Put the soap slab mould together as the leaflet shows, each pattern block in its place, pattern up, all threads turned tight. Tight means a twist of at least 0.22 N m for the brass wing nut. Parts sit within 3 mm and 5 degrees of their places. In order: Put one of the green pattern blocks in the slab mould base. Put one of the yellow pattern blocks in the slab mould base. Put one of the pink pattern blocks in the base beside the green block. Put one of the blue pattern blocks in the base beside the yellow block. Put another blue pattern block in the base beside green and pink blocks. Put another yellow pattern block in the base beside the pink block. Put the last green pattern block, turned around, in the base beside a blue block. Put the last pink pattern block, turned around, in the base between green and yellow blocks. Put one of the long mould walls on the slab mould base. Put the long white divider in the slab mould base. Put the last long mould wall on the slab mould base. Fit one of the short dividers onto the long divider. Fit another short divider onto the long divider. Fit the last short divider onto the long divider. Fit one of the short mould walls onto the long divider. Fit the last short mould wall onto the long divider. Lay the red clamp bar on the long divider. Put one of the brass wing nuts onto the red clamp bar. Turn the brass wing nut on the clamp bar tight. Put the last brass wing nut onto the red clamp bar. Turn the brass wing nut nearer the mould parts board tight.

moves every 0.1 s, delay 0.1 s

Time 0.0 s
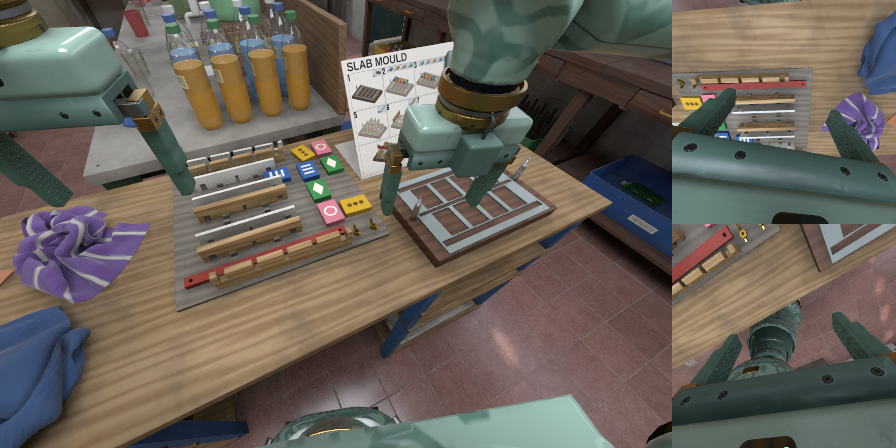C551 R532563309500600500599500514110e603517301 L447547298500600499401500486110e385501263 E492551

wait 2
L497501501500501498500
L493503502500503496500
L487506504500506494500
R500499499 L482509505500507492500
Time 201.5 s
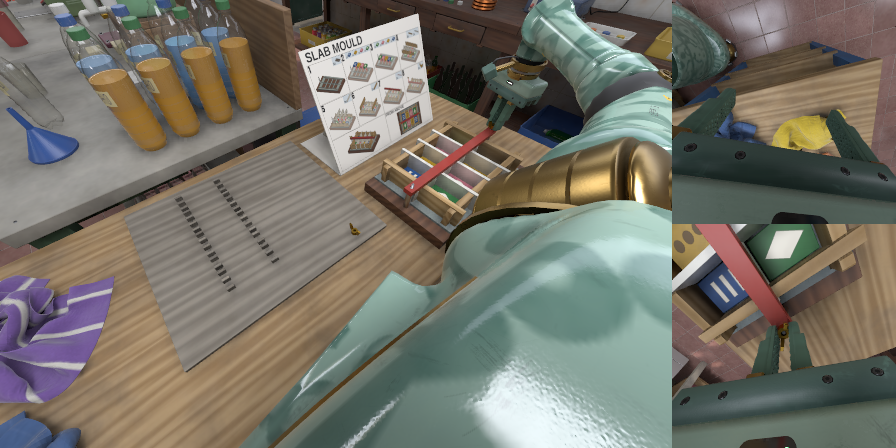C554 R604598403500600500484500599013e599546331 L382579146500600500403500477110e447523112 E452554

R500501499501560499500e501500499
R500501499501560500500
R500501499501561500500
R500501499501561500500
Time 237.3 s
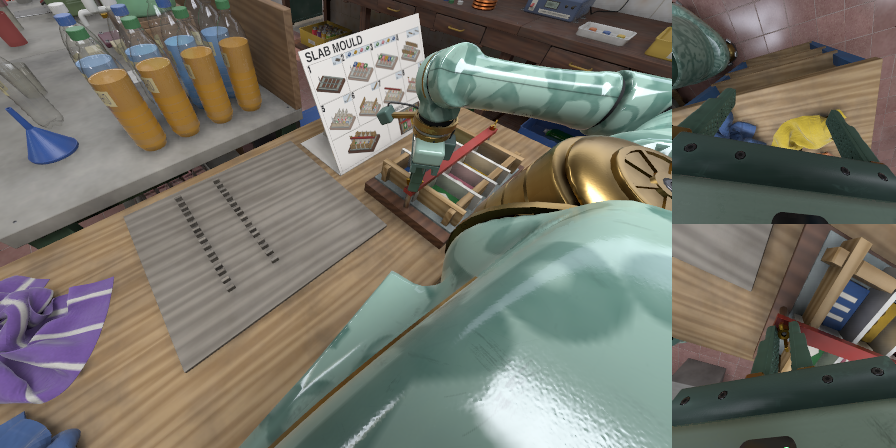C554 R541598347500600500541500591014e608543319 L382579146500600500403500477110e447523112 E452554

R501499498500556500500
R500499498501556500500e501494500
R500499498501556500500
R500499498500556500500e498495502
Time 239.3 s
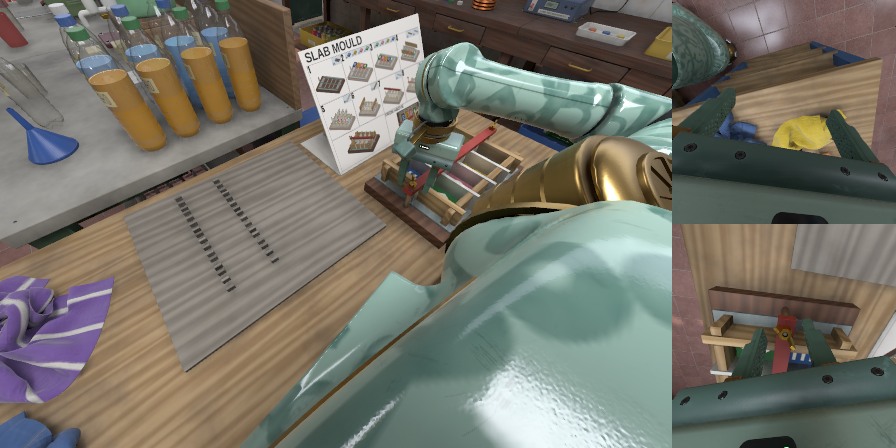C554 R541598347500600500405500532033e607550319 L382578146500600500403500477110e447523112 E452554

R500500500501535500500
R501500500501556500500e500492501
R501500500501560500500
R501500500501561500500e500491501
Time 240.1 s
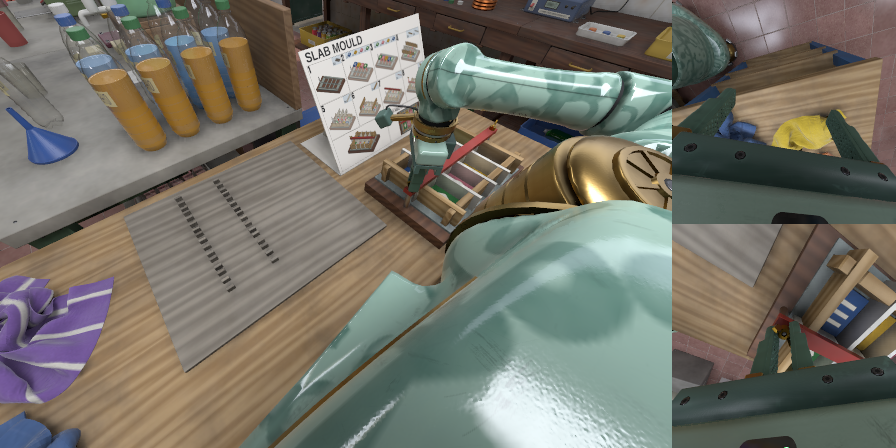C554 R541598347500600500532500595015e608543320 L382579146500600500403500477110e447523112 E452554

R501500499501560500500
R501499499501560500500e502494499
R500499499501560500500
R500500499501560500490e501494500
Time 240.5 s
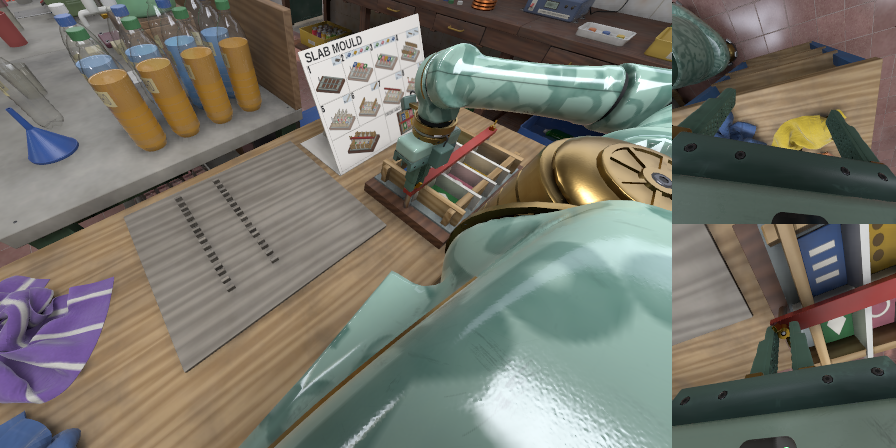C554 R541598347501600500594499534015e608541320 L382579146500600500403500477110e447523112 E452554

R500500499501556500500
R500500499500535500500
R500500499500512500500
R500500499500502500500
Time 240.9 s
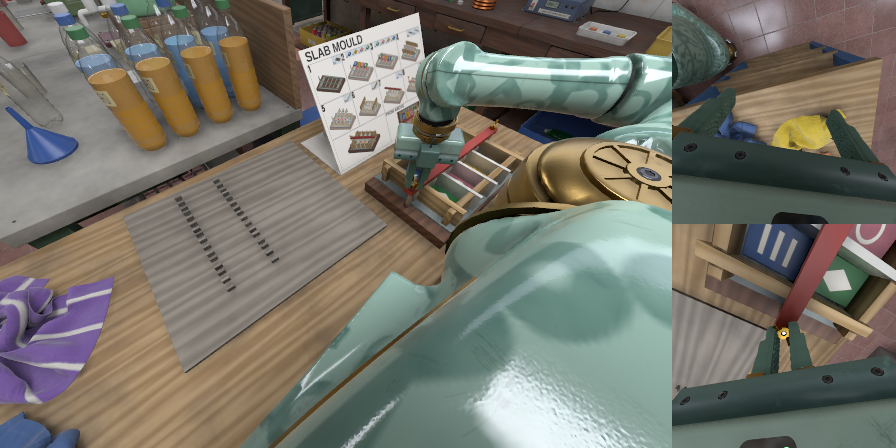C554 R541598347501600500598499481013e608538320 L382578145500600500403500477110e447523112 E452554

hold
hold
hold
R500500499500475500531e501506499
R500500499499450500500
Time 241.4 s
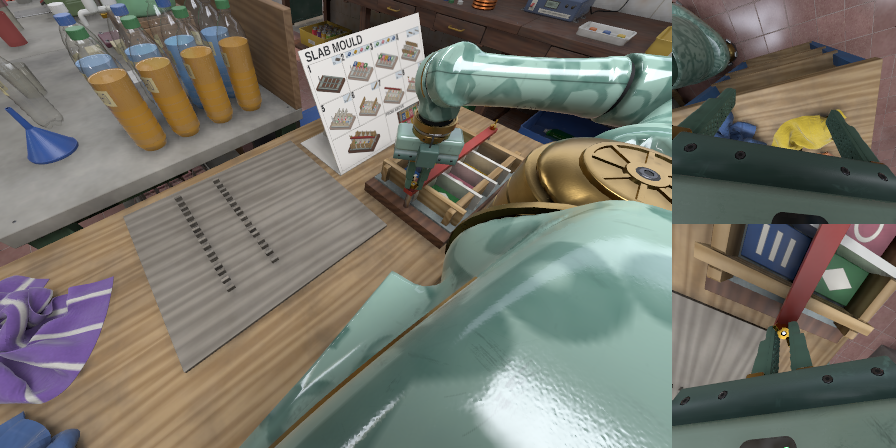C554 R541598347501600500600499494024e608539320 L382578146500600500403500477110e447523112 E452554

R501499500499440500500e499507500
R501500500499439500500
R500500500499440500500e501508499
R500500500499440500500
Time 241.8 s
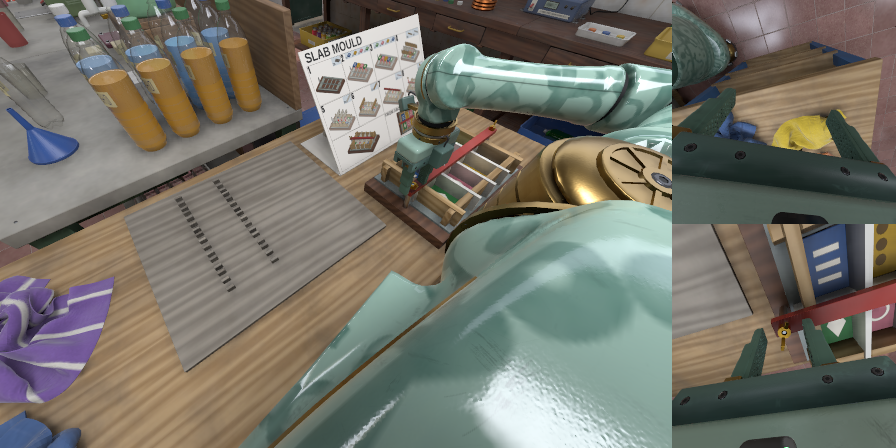C554 R541598347500600500567500575044e608542320 L382579146500600500403500477110e447523112 E452554

R500499500499440500500e499507501
R501499500499440500500e499508500
R500500500499440500500
R500500500499441500500e499508499
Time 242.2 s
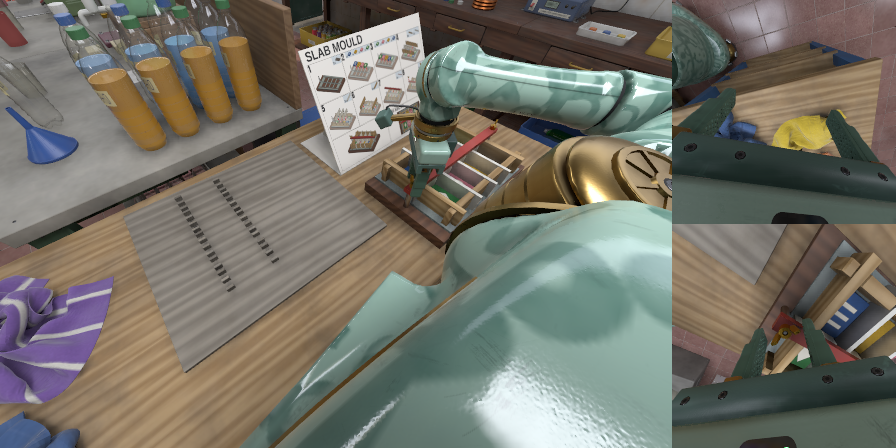C554 R542597347500600500483500599044e608544319 L382578145500600500403500477110e447523112 E452554

R500500500499441500500
R501500500500440500500e499511498
R500500500500440500500
R500499500499448500470e498509500
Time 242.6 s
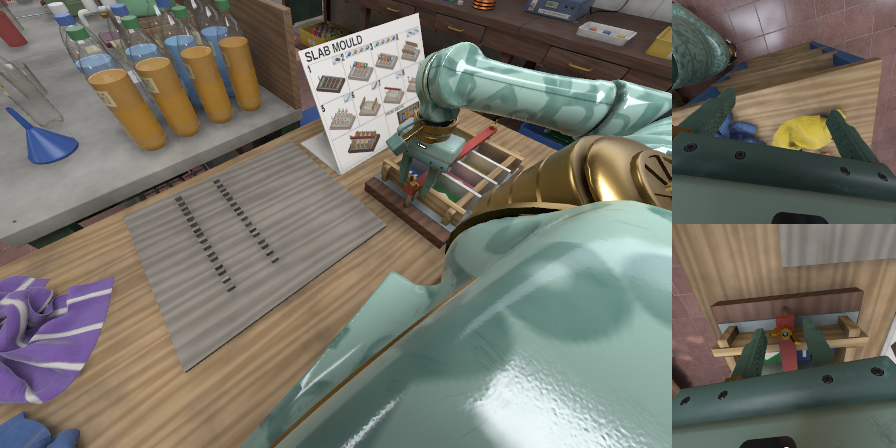C554 R541598347500600500412500548044e607549319 L382578146500600500403500477110e447523112 E452554

R500500500500490500500
R500500500501535500500e501495500
R501500499501556500500
R500499499501560500500e501492501
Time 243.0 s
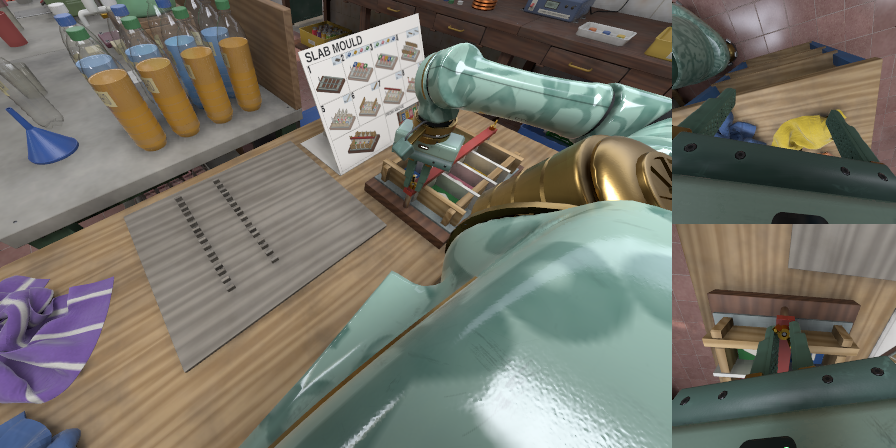C554 R541598347500600500428500570015e608548319 L382579146500600500403500477110e447523112 E452554

R500499499500561500500
R501499499500561500500e501491501
R501500499501560500500
R501500499501560500500e500494501
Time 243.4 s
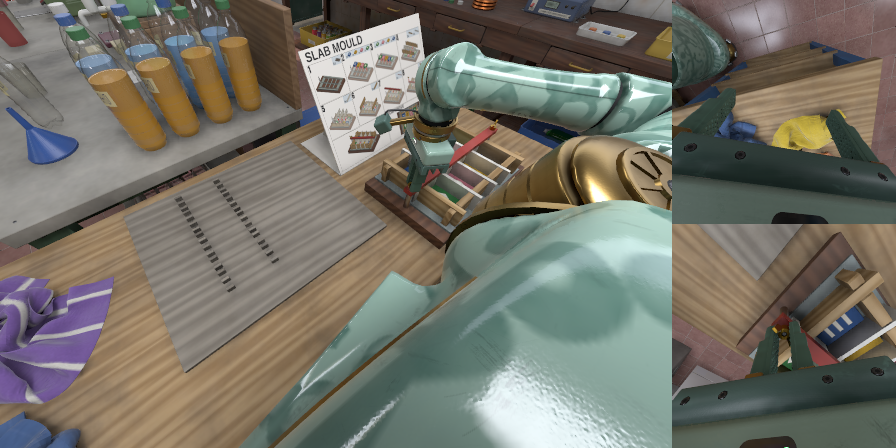C554 R541598347500600501510499599014e608544319 L382579146500600500403500477110e447523112 E452554

R501500499500560500500
R500499499500548500500
R500499499500524500500
hold
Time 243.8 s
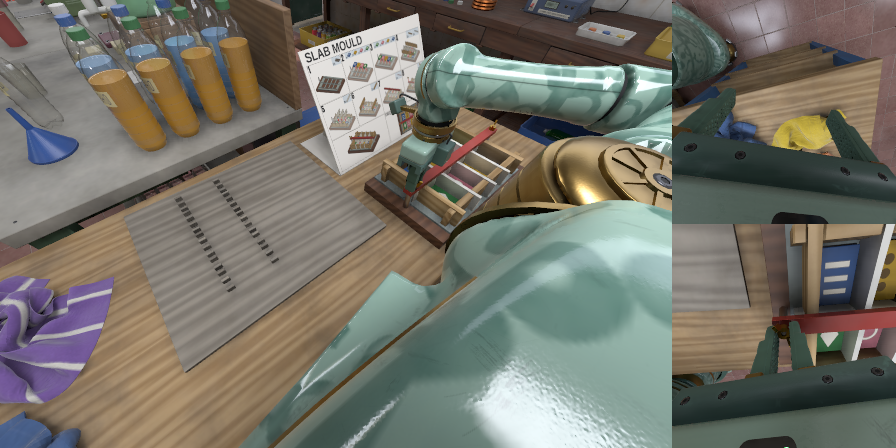C554 R541598347500600500569500572014e608541320 L382579146500600500403500477110e447523112 E452554

hold
R500500499500506500500
R500500499500515500500
R500500499500532500500
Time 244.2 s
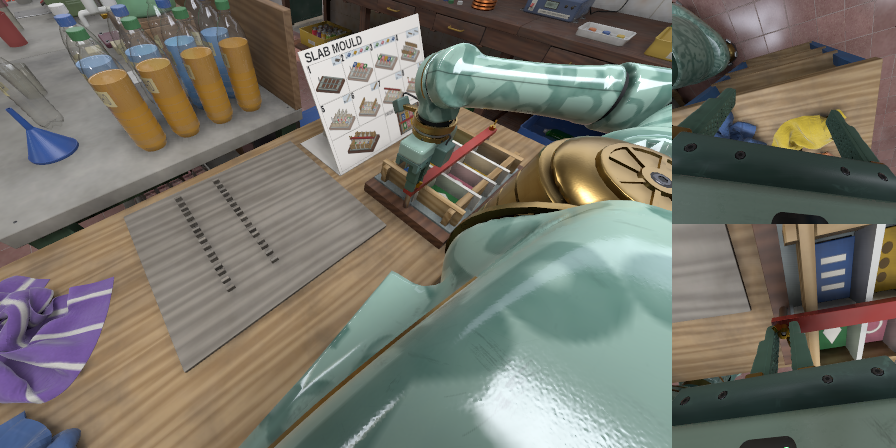C554 R541598347500600500577500564014e608541320 L382579146500600500403500477110e447523112 E452554

R500499499501549500500e499496501
R500499499501558500500
R500499500501552500529
R500500500500511500500e499500501
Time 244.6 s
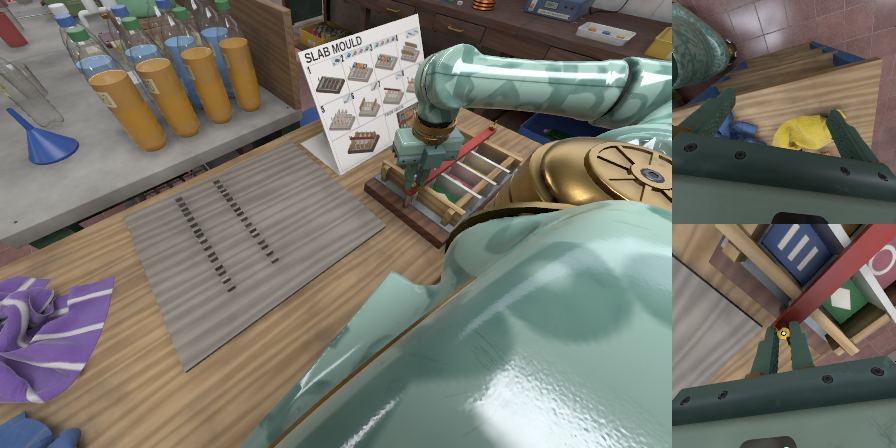C554 R541598347501600500600499494022e608538320 L382579146500600500403500477110e446523112 E452554

R500500500499466500500
R500499500499444500500e501508499
R500499500499440500500
R500500500499440500500e500507500
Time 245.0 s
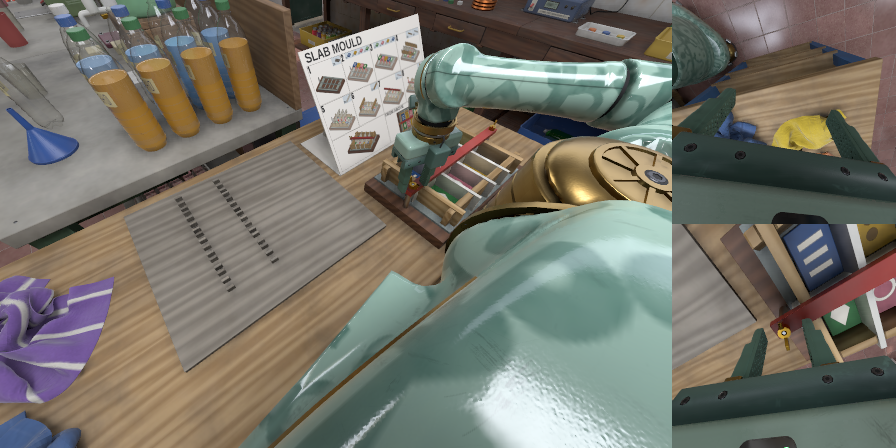C554 R541598347500600500582500557043e608541320 L382579146500600500403500477110e447523112 E452554

R500500500499440500500
R501500500499440500500e501507499
R501500499499440500500
R500500500499440500500e500509499 Le500501500
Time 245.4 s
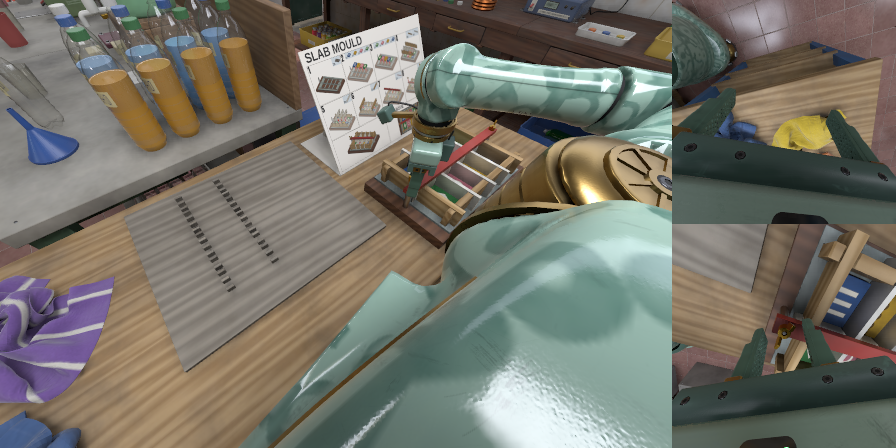C554 R541598347500600500506500600043e608543320 L382579146500600500403500477110e447523112 E452554

R500499500500440500500
R500499500500440500500e500510498
R500500500499440500500
R500500500499441500500e498508500
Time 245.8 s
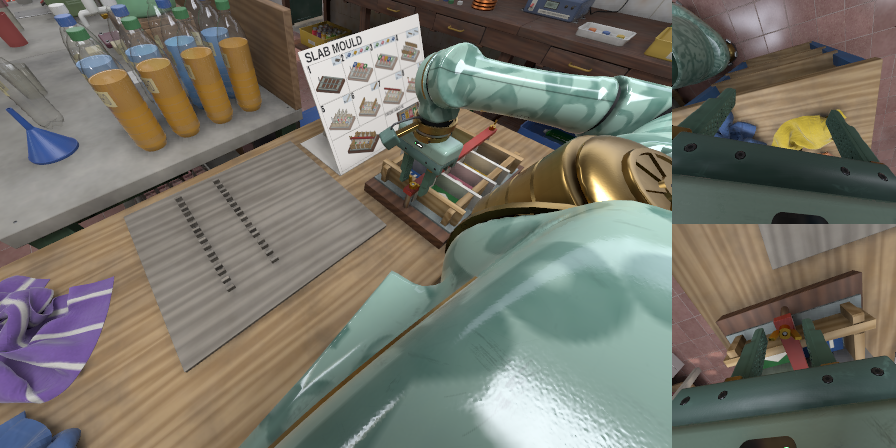C554 R541598347500600500425500567043e608547319 L382579146500600500403500477110e447523112 E452554

R500500500499445500500
R500500500500465500500
R500500499500487500500
hold
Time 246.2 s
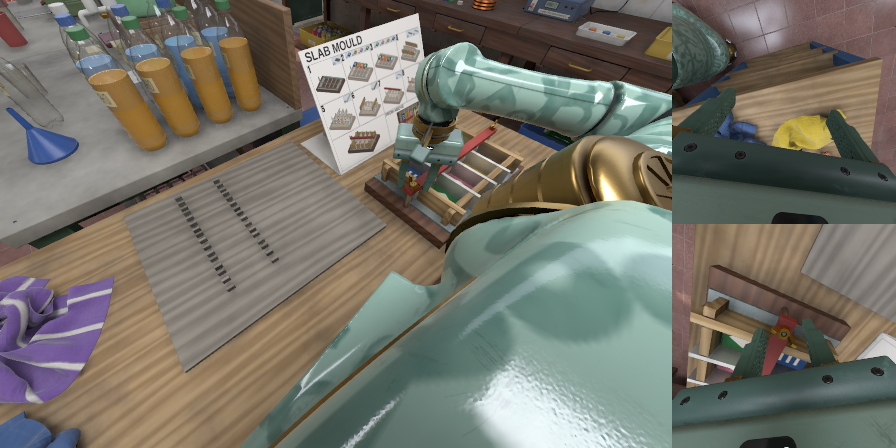C554 R541598347500600500402500519043e608548319 L382579146500600500403500477110e447523112 E452554

hold
R500499501500526500471e501499500
R501499501501550500500
R500500500501559500500e502493500
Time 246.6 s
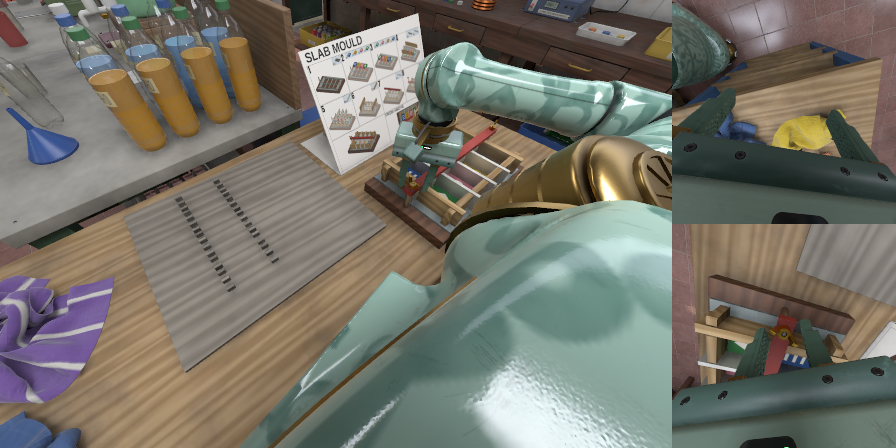C554 R541598347500600500415500553015e608547319 L382579146500600500403500477110e447523112 E452554

R500500500501560500500
R500500501501560500500e500493501
R501500501501560500500
R501500500501560500500e500494501
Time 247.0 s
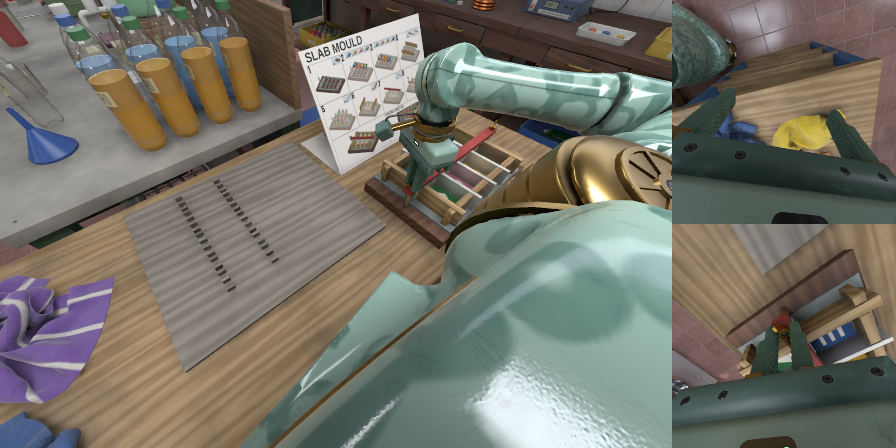C554 R541598348500600501488499599015e608544320 L382579146500600500403500477110e447523112 E452554

R500500500500560500500
R500500500500560500500e500494501
R500500500501560500500
R500500500501560500500e501493500
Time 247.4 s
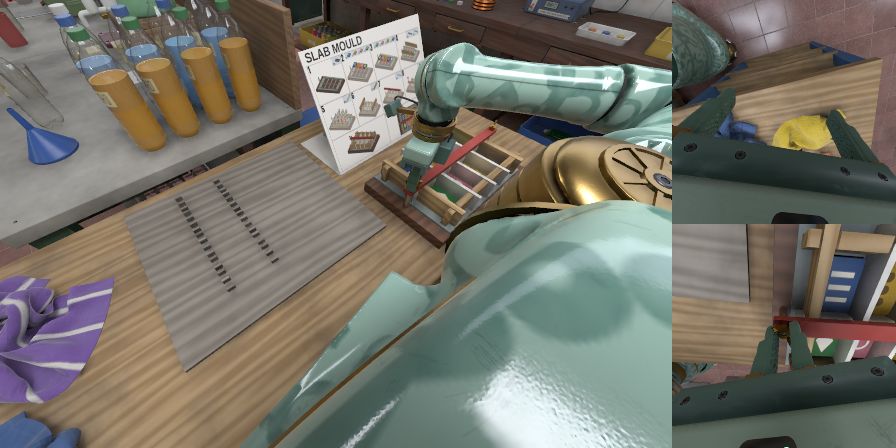C554 R541598347500600500570500571015e608541320 L382579146500600500403500477110e447523112 E452554

R500499500501560500500
R500499500501560500500e501496500
R500500500501551500529
R500500500500510500500
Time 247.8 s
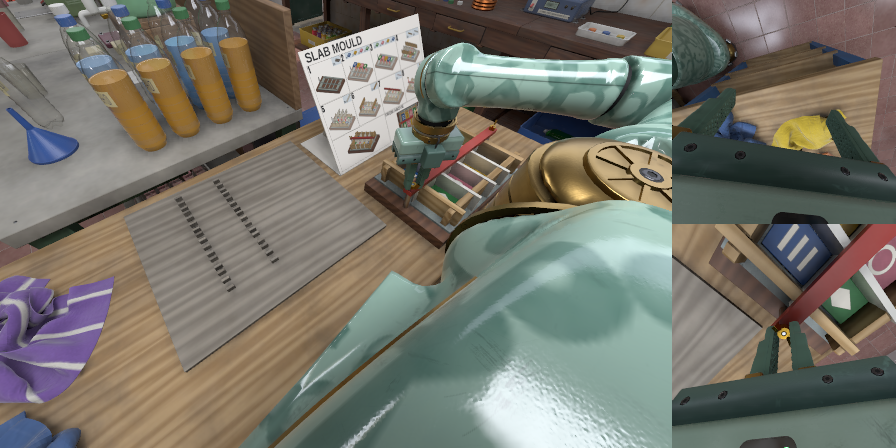C554 R541598347501600500600499494026e608538320 L382579146500600500403500477110e447523112 E452554

R500500500499466500500e502505499
R500499500499444500500
R500499500499440500500
R500500500499440500500e500507500
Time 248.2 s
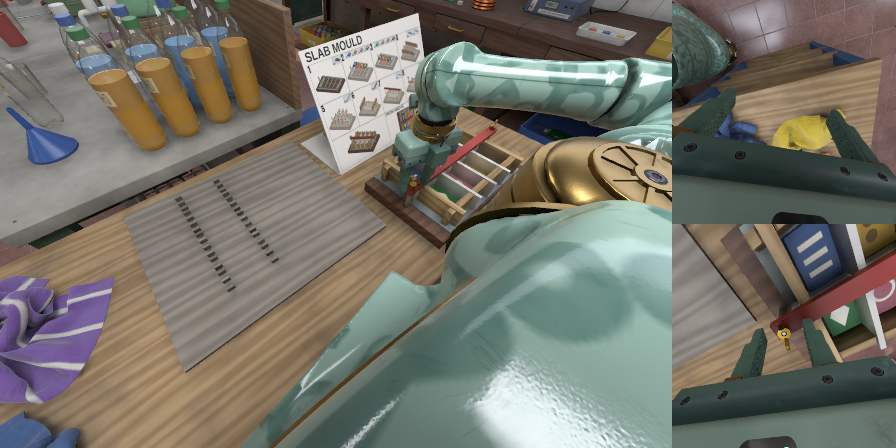C554 R541598347501600500582500557044e608540320 L382578146500600500403500477110e447523112 E452554

R500500500499440500500
R501500500499440500500e501507499
R501500500499440500500
R500500500499440500500e500509498 Le500500500
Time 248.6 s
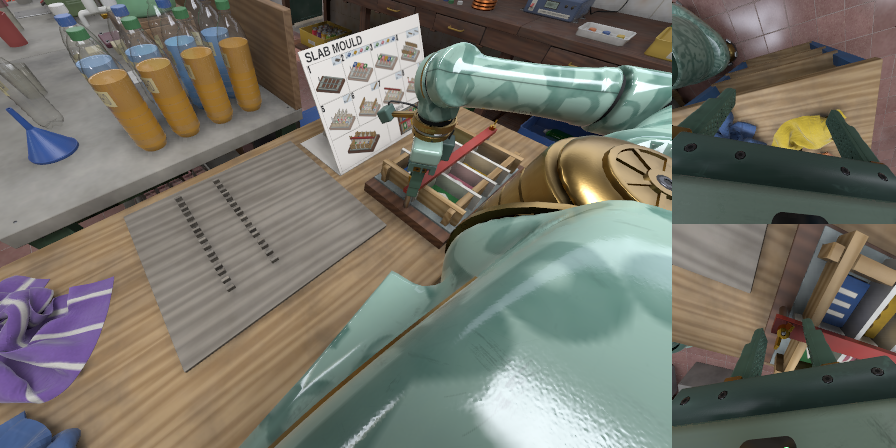C554 R541598348500600500506500600044e608543320 L382579146500600500403500477110e447523112 E452554

R500499500500440500500
R500499500499441500500e501509498
R501500499499441500500
R500500500499440500500e498509500
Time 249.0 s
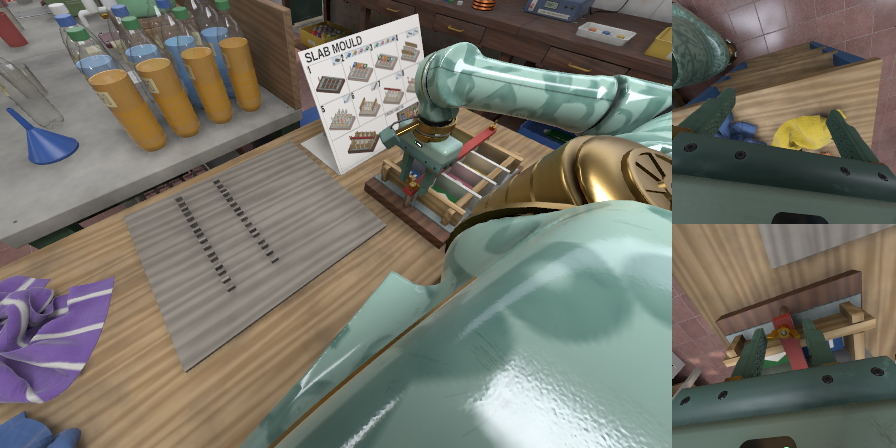C554 R541598348500600500426500567044e608547319 L382579146500600500403500477110e447523112 E452554

R500500500500448500470
R500500500500490500500
R500500500500535500500e502495500
R500499500501556500500
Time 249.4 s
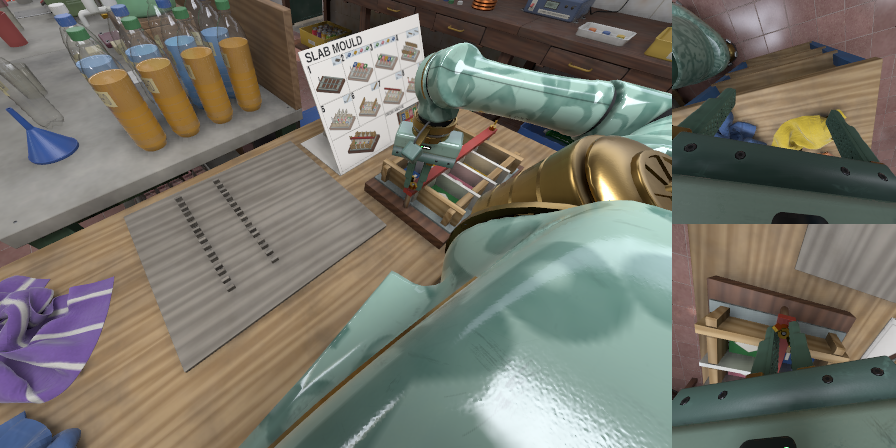C554 R541598348500600500415500553014e608547319 L382579146500600500403500477110e447523112 E452554

R500499500501560500500e501494500
R500500500501560500500
R500500500501560500500e500493501
R500500500501560500500
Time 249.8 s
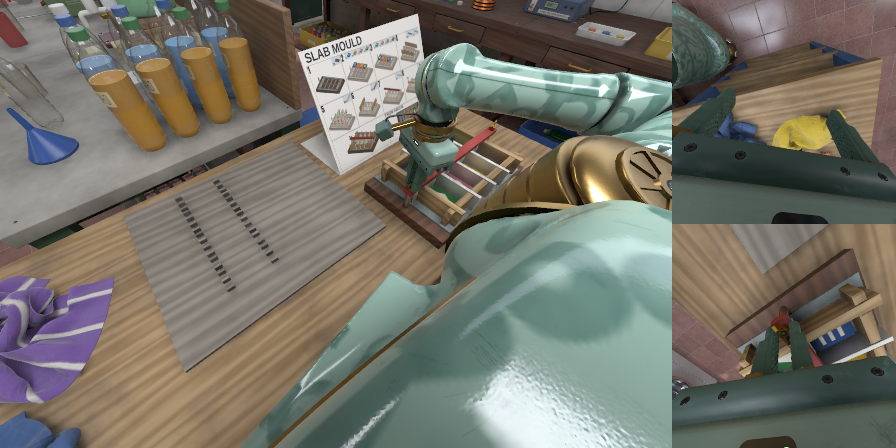C554 R541598348500600500488500599014e608544320 L382579146500600500403500477110e446523112 E452554

R500500500501560500500e500494501
R500499500501560500500
R500499500501560500500e500494501
R500500500501560500500
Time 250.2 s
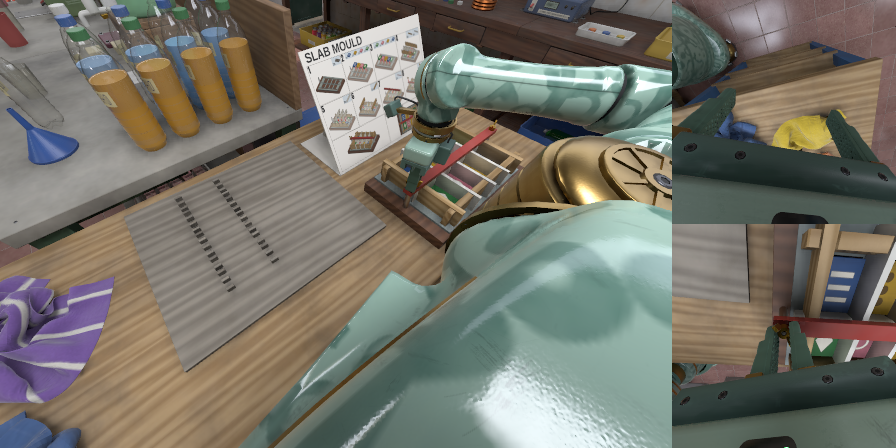C554 R541598348501600500570499571014e608541320 L382579146500600500403500477110e447523112 E452554

R500500500501560501500e501494499
R500500500501560501500
R500499500500556500500e501497500
R500499500500535500500
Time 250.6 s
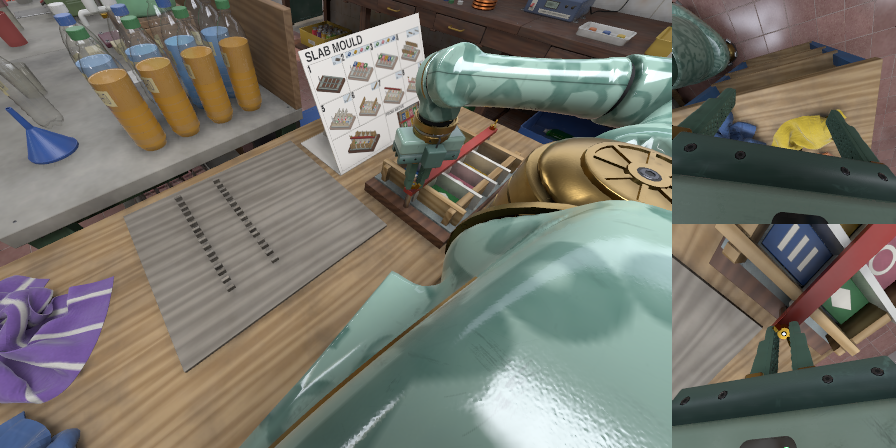C554 R541598347500600500600500491014e608538320 L382578146500600500403500477110e447523112 E452554

hold
hold
R500500500500500500500
R500500500500496500530
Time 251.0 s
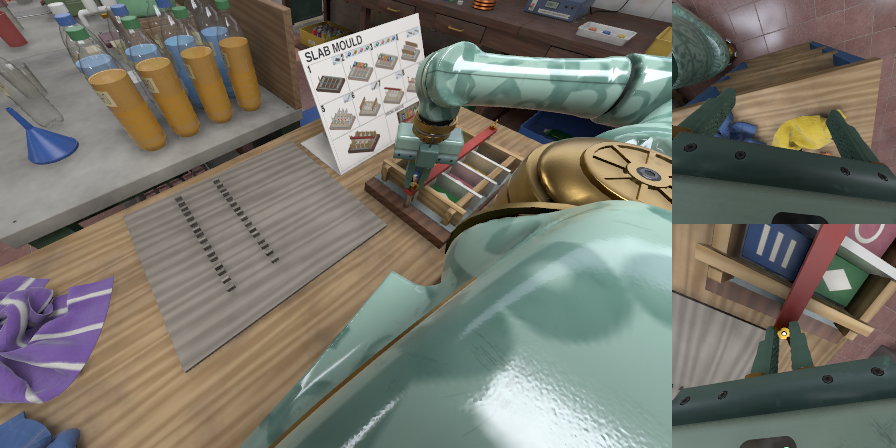C554 R541598347500600500598500481014e608538320 L382578146500600500403500477110e447523112 E452554

R500500500500475500500
R500500500500453500500
R501500500499442500500e499507500
R501499500499440500500
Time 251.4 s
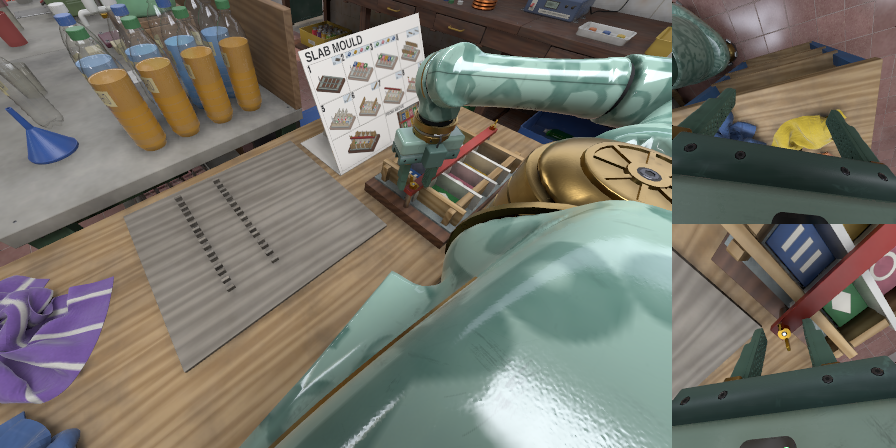C554 R541598348500600500592500538044e608540320 L382578146500600500403500477110e447523112 E452554

R500499500499440500500e500507500
R500500499499440499500
R500500500499441500500e499507501
R500500500499441500500
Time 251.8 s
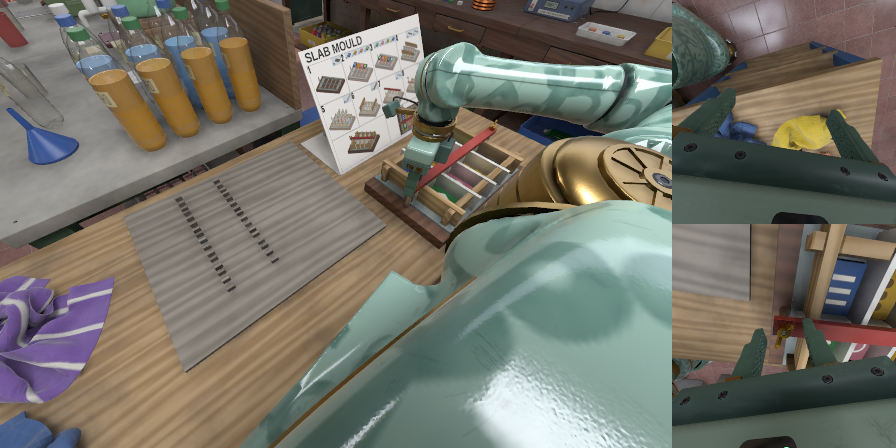C554 R541598348500600500528500596044e608543320 L382579146500600500403500477110e447523112 E452554

R500500500500440500500e500508500
R501500500500440500500
R500500500499440500500e499509498
R500499500499440500500
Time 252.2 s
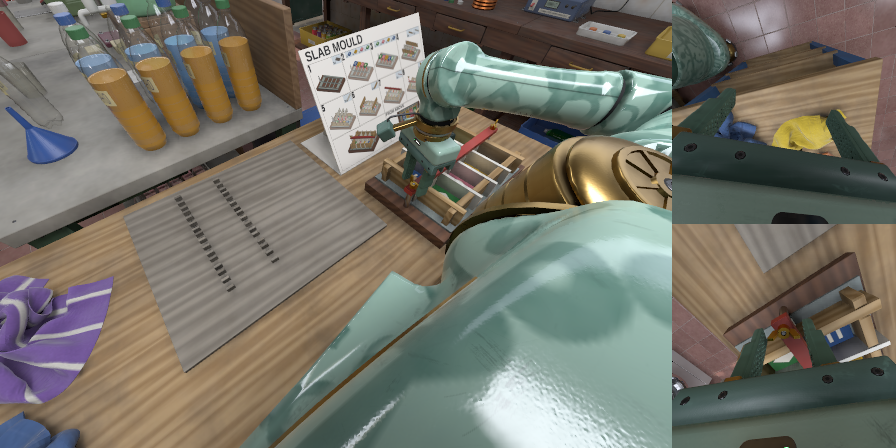C554 R541598347500600500442500582044e608545319 L382578145500600500403500477110e447523112 E452554

R500499500499440500500e498509500
R501500499499449500470
R500500500500490500500
R500500500501535500500e501496500
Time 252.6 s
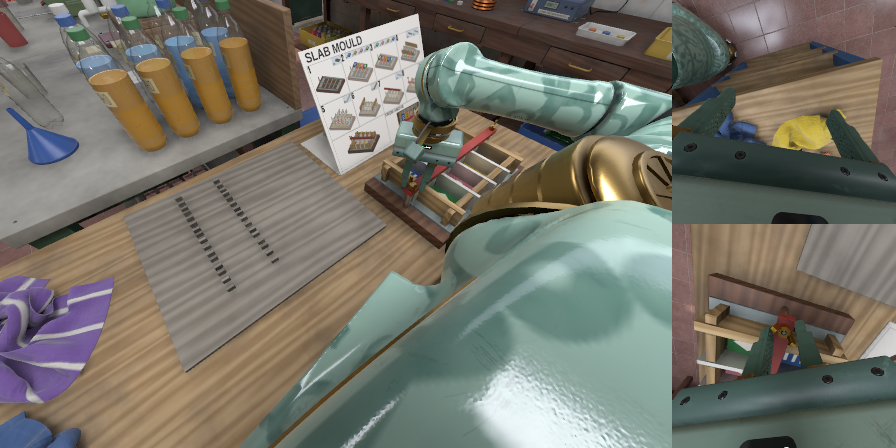C554 R541598348500600500407500536015e608548319 L382579146500600500403500477110e447523112 E452554

R500500500501556500500
R500500500501560500500e500493501
R500499500501560500500
R500499500501560500500e500493501
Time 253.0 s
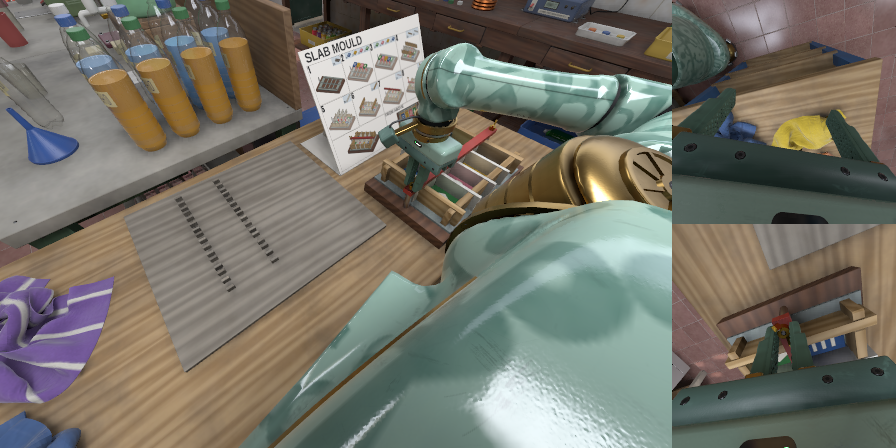C554 R541598348500600500466500594015e608545320 L382579146500600500403500477110e446523112 E452554

R500499500500560500500
R500500500501560500500e500494501
R500500500501560500500
R500500500501560500500e501495500
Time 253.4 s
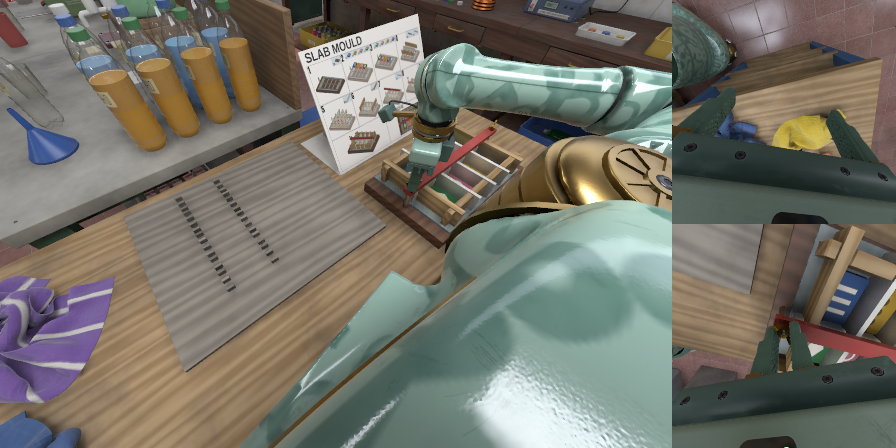C554 R541598348500600500553499585015e608542320 L382579146500600500403500477110e447523112 E452554

R500500500501560500500
R500499500501560500500e501495500
R500499500501560501500
R500500500501552501529
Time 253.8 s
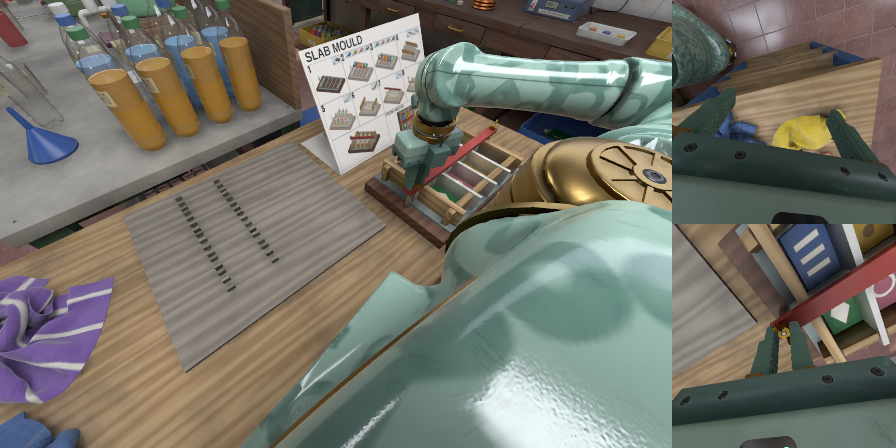C554 R541598347500600500599500512015e608539320 L382578146500600500403500477110e447523112 E452554

R500500500500510500500e501499500
R500500500499465500500
R500500500499444500500e500506500
R501500500499440500500
